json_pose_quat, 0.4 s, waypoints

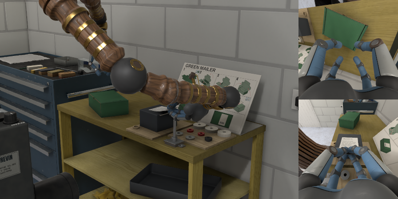R 540 -469 106, 13 93 -34, 67 -34 -66, 2, tips 0 -11 179, 11 0 178, 1 11 178, -10 0 179. L 698 40 173, -18 -33 -93, -60 78 -16, 60, tips 0 40 179, 40 0 179, 0 -39 179, -40 0 179. Base. Camera -746 -1324 573, 77 58 -27, 60 -80 0
{"right": {"position": [0.540, -0.469, 0.106], "rotation": [0.513, -0.778, -0.260, -0.255], "gripper": 0.002, "thumb": [0.000, -0.011, 0.179], "index": [0.011, 0.000, 0.178], "middle": [0.001, 0.011, 0.178], "ring": [-0.010, 0.000, 0.179]}, "left": {"position": [0.698, 0.040, 0.173], "rotation": [0.140, 0.301, -0.934, 0.130], "gripper": 0.060, "thumb": [0.000, 0.040, 0.179], "index": [0.040, 0.000, 0.179], "middle": [0.000, -0.039, 0.179], "ring": [-0.040, 0.000, 0.179]}, "base": [0.000, 0.000, 0.000]}

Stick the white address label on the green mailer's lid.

{"right": {"position": [0.540, -0.461, 0.183], "rotation": [0.513, -0.777, -0.260, -0.256], "gripper": 0.000, "thumb": [0.000, 0.001, 0.171], "index": [-0.006, 0.000, 0.168], "middle": [0.000, -0.005, 0.168], "ring": [0.008, 0.000, 0.168]}, "left": {"position": [0.698, 0.040, 0.174], "middle": [0.000, -0.040, 0.179], "ring": [-0.040, 0.000, 0.178]}}
